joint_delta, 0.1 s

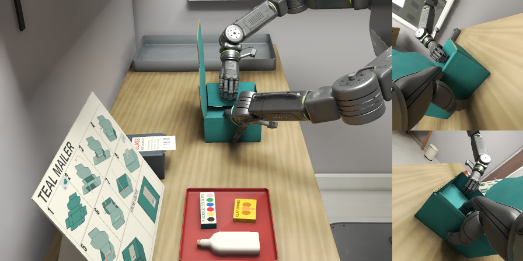R joints 82 40 -102 80 130 -46 -73, 541 -101 42, 5 14 -99, -1 99 13, 37, tips 13 14 104, 17 62 105, 4 66 105, -10 63 102, -23 64 92. L joints 73 48 -96 88 126 -34 -81, 538 123 22, 25 -21 -95, -1 98 -22, 27, tips 13 -19 104, 18 -59 105, 4 -59 105, -11 -60 102, -23 -62 92. Torso joints 680. Camera 569 1424 719, 5 -88 -46, -100 -5 -3

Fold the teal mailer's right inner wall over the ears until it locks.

R501514483537455558509481t501515498i500493499m500496500r500496500l500498500 L487495500491498509485501t500500500i500501500r500500500l500500500 T499
